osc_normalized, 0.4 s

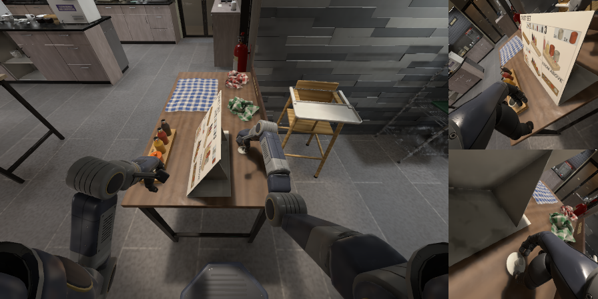R 681 -99 831, 0 0 -100, 90 44 0, 39, tips 15 20 124, 24 74 125, 6 74 125, -10 40 66, -22 39 60. L 383 220 992, 0 0 -100, -100 0 0, 40, tips 15 -19 124, 24 -74 126, 7 -75 125, -10 -40 66, -22 -39 60. Base. Head 0 49. Camera 112 1 1460, 66 0 -75, 0 -100 0

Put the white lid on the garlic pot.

[0.001, -0.005, -0.026, 0.000, 0.000, 0.000, 0.17, 0.000, 0.000, 0.000, 0.000, 0.000, 0.000, 0.000, 0.000, 0.000, 0.000, 0.000, 0.000, 0.000, 0.000, 0.000, 0.000, 0.000, 0.000, 0.000, 0.000, 0.000, 0.16, 0.000, 0.000, 0.000, 0.000, 0.000, 0.000, 0.000, 0.000, 0.000, 0.000, 0.000, 0.000, 0.000, 0.000, 0.000, 0.000, 0.000, 0.000, 0.000, 0.000]
